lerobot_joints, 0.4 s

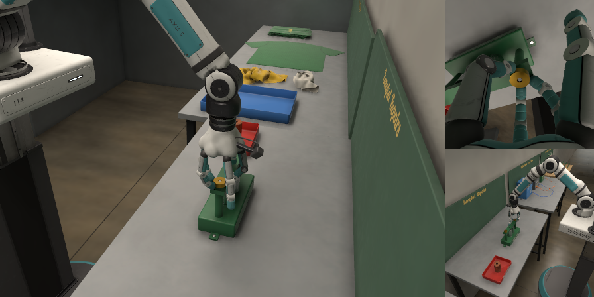R joints -10 45 95 0 40 168, 620 94 155, 0 0 -100, -93 -36 1, 31, tips 0 -23 146, 91 -29 145, 15 18 146, -12 21 146, -93 -30 144. Torso joints 855. Base. Camera 909 -592 676, -33 80 -50, 92 40 3
{"j1.pos": -9.5, "j2.pos": 45.1, "j3.pos": 95.1, "j4.pos": -0.2, "j5.pos": 39.9, "j6.pos": 168.3, "grip.pos": 19, "thumb_x.pos": 0.0, "thumb_y.pos": -22.7, "thumb_z.pos": 146.0, "index_x.pos": 90.8, "index_y.pos": -29.3, "index_z.pos": 145.0, "middle_x.pos": 14.6, "middle_y.pos": 18.2, "middle_z.pos": 146.4, "ring_x.pos": -11.6, "ring_y.pos": 20.7, "ring_z.pos": 146.1, "little_x.pos": -93.5, "little_y.pos": -30.4, "little_z.pos": 143.7, "t1.pos": 854.8, "forward.pos": 0.0, "left.pos": 0.0, "turn_left.pos": 0.0}

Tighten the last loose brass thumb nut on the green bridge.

{"j1.pos": -9.6, "j2.pos": 44.4, "j3.pos": 95.2, "j4.pos": -0.2, "j5.pos": 40.6, "j6.pos": 168.4, "grip.pos": 27, "thumb_x.pos": 0.0, "thumb_y.pos": -30.4, "thumb_z.pos": 145.9, "index_x.pos": 103.1, "index_y.pos": -33.6, "index_z.pos": 137.3, "middle_x.pos": 18.7, "middle_y.pos": 24.5, "middle_z.pos": 146.3, "ring_x.pos": -17.9, "ring_y.pos": 25.2, "ring_z.pos": 145.9, "little_x.pos": -104.4, "little_y.pos": -34.1, "little_z.pos": 136.6, "t1.pos": 854.9, "forward.pos": 0.0, "left.pos": 0.0, "turn_left.pos": 0.0}
